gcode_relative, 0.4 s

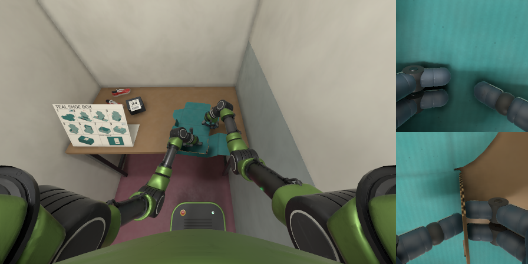R 665 -87 52, 4 -1 -100, -13 -99 0, 0, tips 0 -5 128, 12 9 130, -12 9 129. L 543 40 5, 23 2 -97, -5 -100 -3, 22, tips 0 20 129, 12 -19 131, -12 -20 131. Base. Head 0 57. Camera 100 0 857, 54 0 -84, 0 -100 0

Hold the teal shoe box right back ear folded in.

T1 G91 G1 X-1.1 Y0.4 Z-1.2 A-0.2 B0.3 C5.6 S0.0
T2 G91 G1 X-11.4 Y-12.7 Z0.2 A-0.3 B0.1 C5.5 S23.7
T2 M100 (middle) 0.0 0.6 -1.0
